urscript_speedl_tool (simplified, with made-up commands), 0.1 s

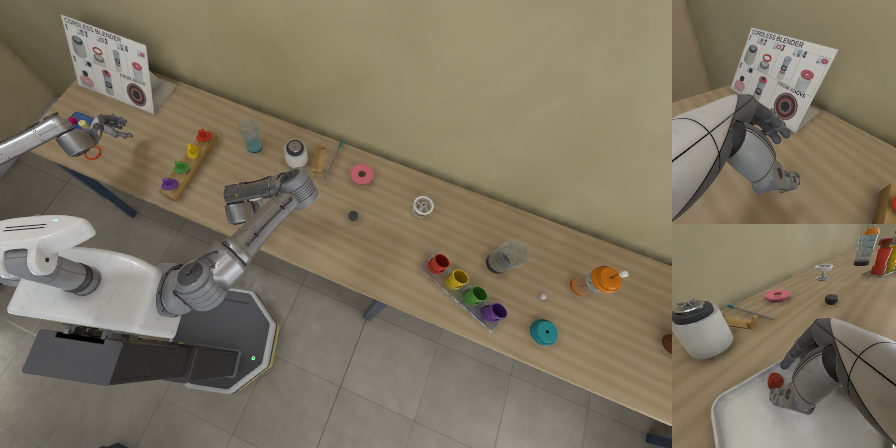R -216 1333 634, 3 77 64, 100 -1 -4, 18, tips 15 27 134, 17 75 135, 7 47 80, -11 43 71. L -805 1184 853, 53 77 36, 57 0 -82, 51, tips 13 -17 134, 25 -84 136, 7 -85 136, -11 -85 131. Base. Camera 1365, 2 93 36, 100 -2 0

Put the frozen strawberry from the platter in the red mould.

right: speedl(in_tool([-0.007, 0.002, 0.035, 0.00, 0.00, 0.00]), a=5)
right: rq_move(210)
right: set_thumb([0.000, 0.000, 0.000])
right: set_index([0.000, 0.000, 0.000])
right: set_middle([0.000, 0.000, 0.000])
right: set_ring([0.000, 0.000, 0.000])
left: speedl(in_tool([0.000, 0.000, 0.000, 0.00, 0.00, 0.00]), a=5)
left: rq_move(129)
left: set_thumb([0.000, 0.000, 0.000])
left: set_index([0.000, 0.000, 0.000])
left: set_middle([0.000, 0.000, 0.000])
left: set_ring([0.000, 0.000, 0.000])
set_base([0.000, 0.000, 0.00])
